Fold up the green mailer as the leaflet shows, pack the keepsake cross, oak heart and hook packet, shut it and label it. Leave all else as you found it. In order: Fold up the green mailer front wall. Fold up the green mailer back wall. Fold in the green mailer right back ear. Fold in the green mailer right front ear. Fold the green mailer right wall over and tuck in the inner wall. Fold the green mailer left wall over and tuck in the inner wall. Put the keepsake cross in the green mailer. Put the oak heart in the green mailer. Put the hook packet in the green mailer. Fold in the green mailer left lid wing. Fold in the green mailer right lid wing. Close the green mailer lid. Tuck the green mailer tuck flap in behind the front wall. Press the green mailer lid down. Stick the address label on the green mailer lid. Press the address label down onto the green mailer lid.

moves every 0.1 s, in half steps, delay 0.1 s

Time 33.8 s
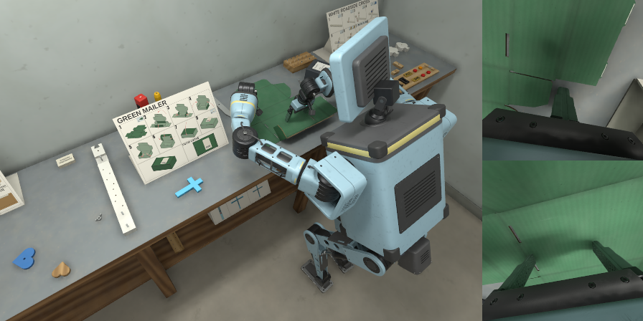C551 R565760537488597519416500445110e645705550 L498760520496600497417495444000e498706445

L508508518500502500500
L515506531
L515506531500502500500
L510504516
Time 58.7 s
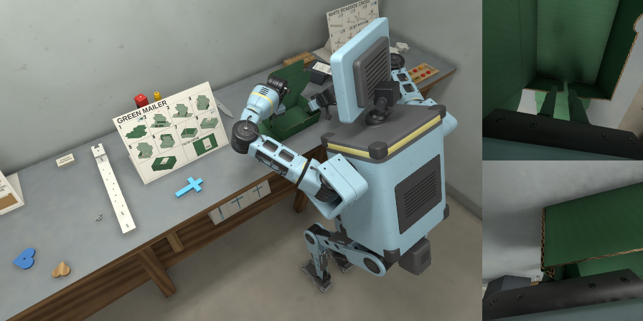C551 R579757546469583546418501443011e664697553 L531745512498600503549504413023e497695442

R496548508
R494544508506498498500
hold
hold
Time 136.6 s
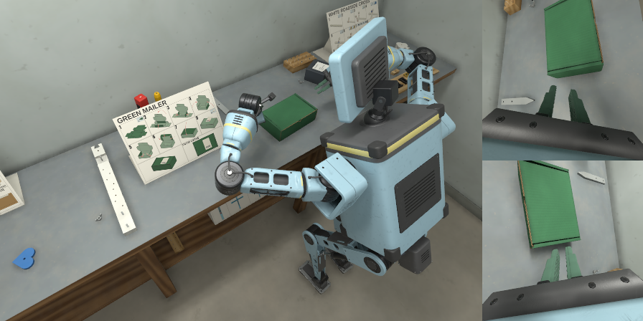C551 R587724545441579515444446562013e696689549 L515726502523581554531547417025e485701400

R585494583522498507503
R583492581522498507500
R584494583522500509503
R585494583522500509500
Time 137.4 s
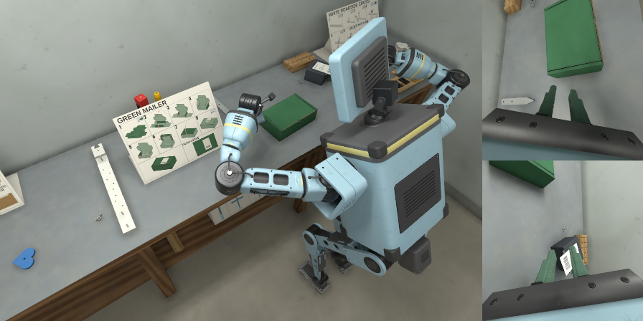C551 R624721582430560538453420538026e731703529 L515726502523581554531547417025e485701400

R576498586520500508503
R547512588512500504500
R512526585
R479532562502500499500
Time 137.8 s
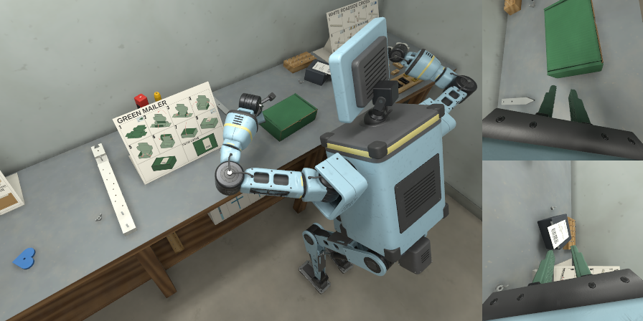C551 R639721601426550545457414527032e735706525 L516726502523581554531547417025e485701400

R467530539
R474516517
R491504503
hold
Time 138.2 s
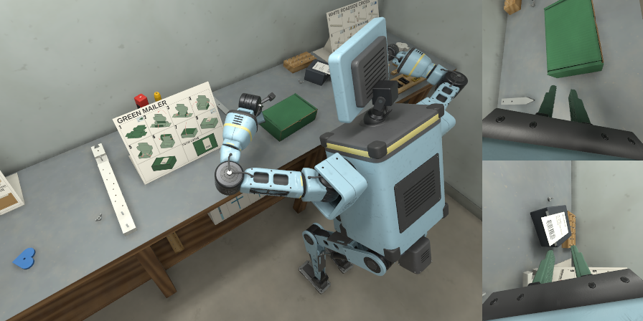C551 R634727610426550545457413526032e729705531 L515726503523581554531547417025e485701400

hold
R487528492504500505500
R475554483505502509500e504504499
R469566483505502509500e499506503
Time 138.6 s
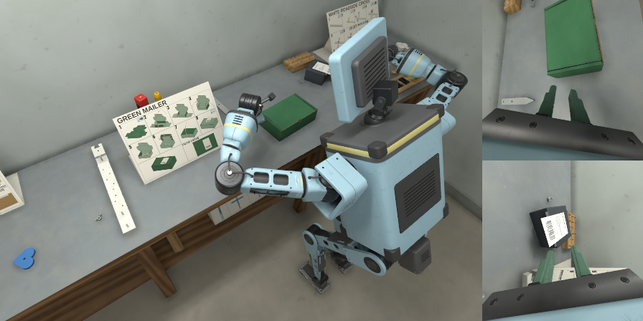C551 R632729609425548546459412525032e729706531 L515726502523581554531547417025e485701400

R464558487505502509500e491506511
R460542501504500505500e478502522
R460516514
R468504517
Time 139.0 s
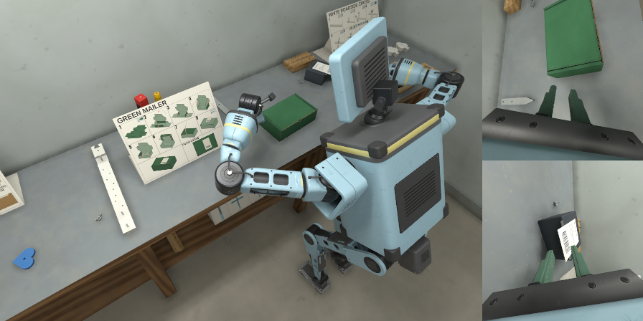C551 R625741607423542548464409522032e727706533 L515726502523581554531547417025e485701400

R477502514
hold
R496498501
hold
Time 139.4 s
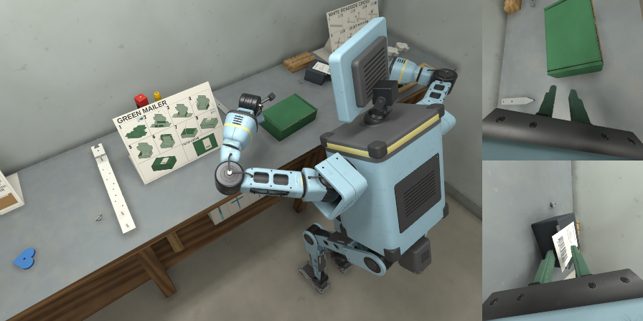C551 R620741610423542548464409522032e722706537 L515726502523581554531547417025e485701400

R500498500500500500468
hold
hold
hold
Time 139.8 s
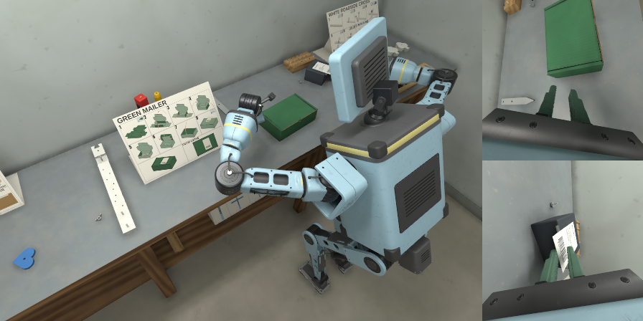C551 R620741610423542548464409522011e722706537 L515726502523581554531547417025e485701400

R502502499
R511498494
R518480490
R523444486
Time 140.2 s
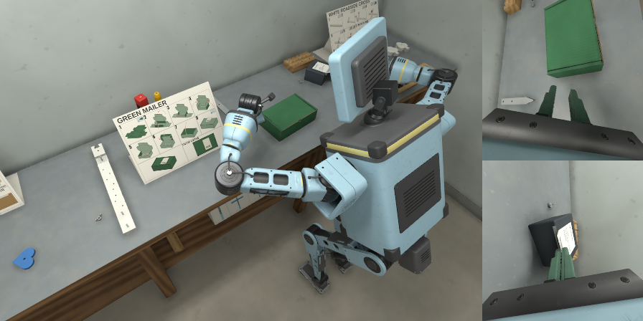C551 R619740610423542548465409522000e722706537 L515726503523581554531547417025e485701400

R516418486
R518414485
R522428484
R518458490
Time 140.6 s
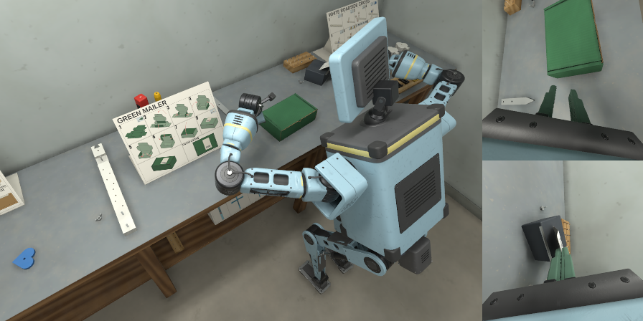C551 R624725607423542548464409522000e727704533 L515726502523581554531547417025e485701400

R505486496
hold
hold
hold
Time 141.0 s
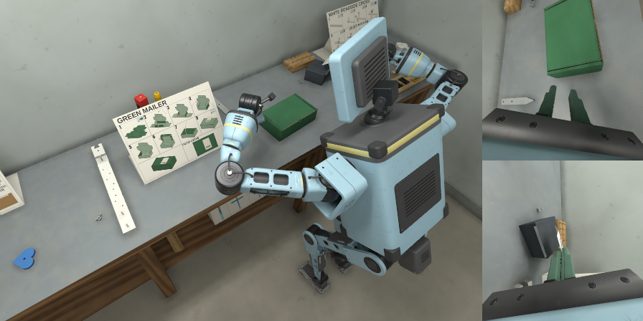C551 R626719606423543548464409522000e729704532 L515726502523581554531547417025e485701400

hold
R463500472500504500500 L525494530485490493500
R428500444500510500500 L552486558468478486503
R411502433500512500500e469486526 L565484571461474484500
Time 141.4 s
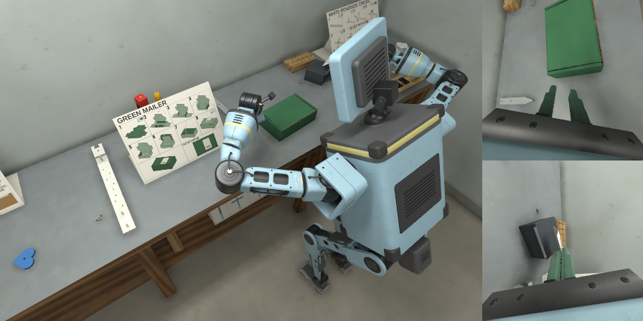C551 R624719603424543549464410523000e728704532 L517726505523582552534543416025e485700404

R411502433500510500500e457482534 L565484571461474484500
R408498430501510502500e445484542 L565482571463472483500
R410500429499512503500e433482544 L561482568465474484500
R410500427499512503500 L543486545477484489500
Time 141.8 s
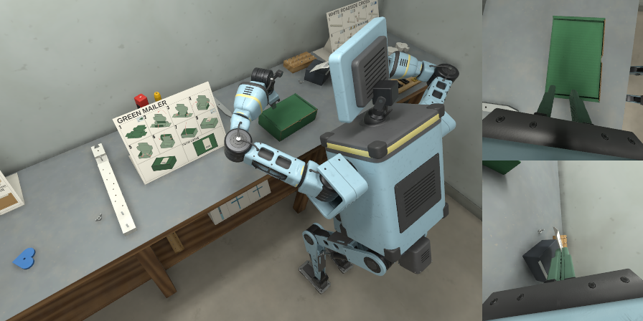C551 R605720588428543555466410525000e719700540 L531722520527591530555511417028e493692432

R414500428500512500500
R417500419500510500500 L497498499500498500500
R423500410500510500500e394484536
R435502410500512500500e387480528
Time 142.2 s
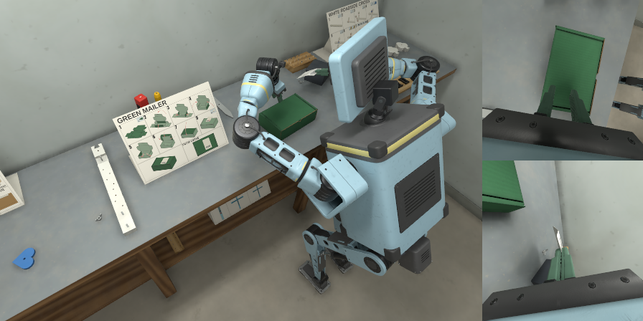C551 R586720572433542561468409528000e699697549 L536720526530593523561500421028e499689442

R442500406500512500500e382474519 L503500501
R443500401500510500500
R442502399500510500500
R445502401500512500500
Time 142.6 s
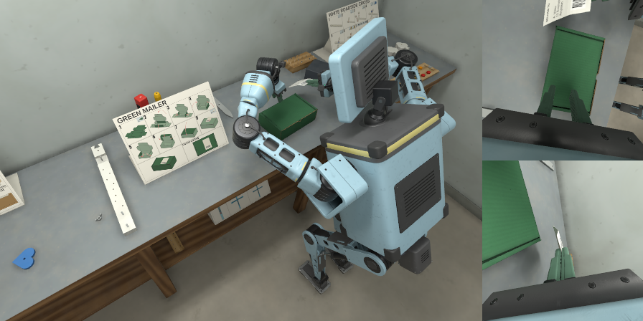C551 R573720551438542566471409531000e673692553 L537720526529593523561500421028e499689442

R446502404500512500500e360482474
R455500418500508500500e388460464
R467500440500506500500e422450463
R483500468e457462473
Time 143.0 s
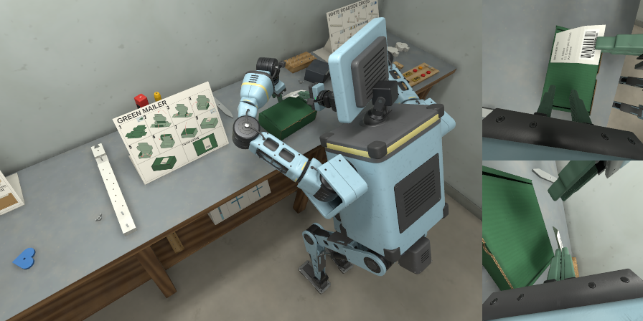C551 R562720531443542571473409533000e645687548 L536720526529593523561500421028e499689442

hold
hold
hold
R507520502500498500500 L508510504
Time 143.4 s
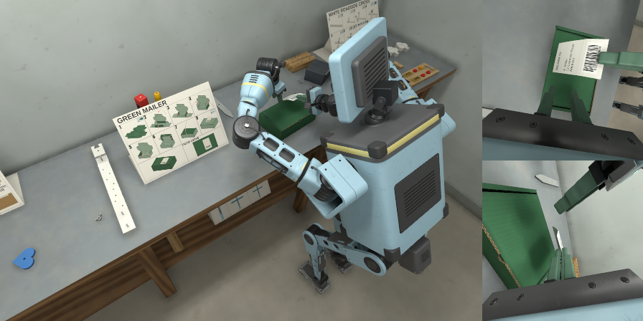C551 R560720527444542572474409533000e640683545 L537720526529593523561500421028e499689442

R514540504500496500500 L515518507
R514544504e509508508 L520524510
R508538499e497492497 L522522509
R506534492e490496497 L520522508
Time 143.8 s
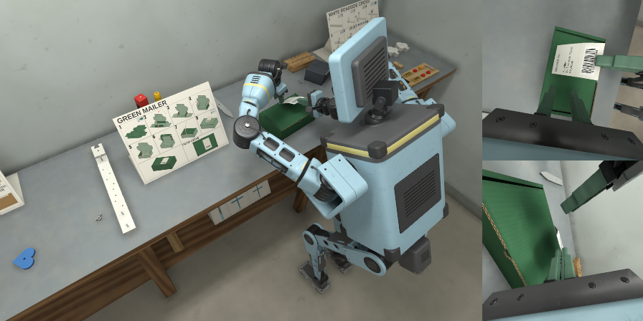C551 R562727527443542571474409533000e641685546 L539724527529593523561500421028e500691443

R505536490e487510498 L518522509
R507538489e486504496 L520522510e503500509
R508538491e482490489 L522522507e505502509
R508530491e484490491 L522520507
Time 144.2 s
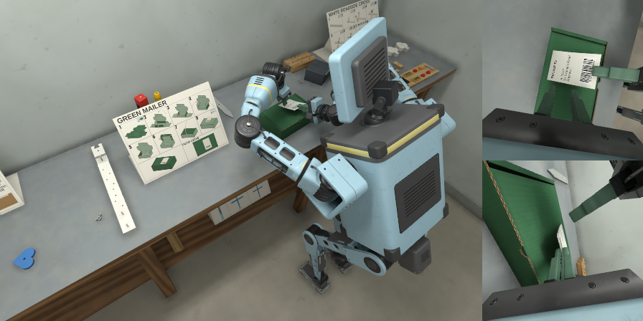C551 R563734526443542571473409533000e638685545 L544729529529593523561500421028e501692446

R506524494e486490490 L520526508
R503516497e488488489 L522540514
R499508498e494488494 L522552516
Re497494497 L514544510
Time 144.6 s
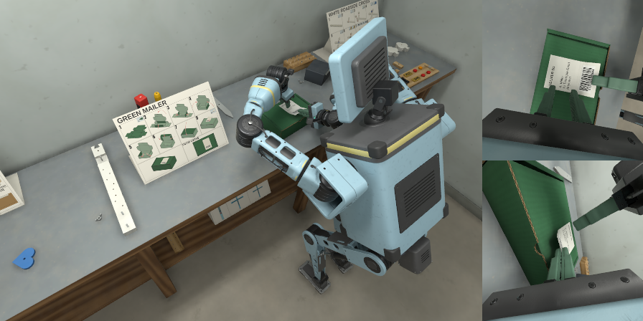C551 R565740524443542571474409533000e635683543 L548735532529593523561500421028e502694448

R500500500 L503528503500498500500
L500518500
R500500500500500500510 L499520498
hold
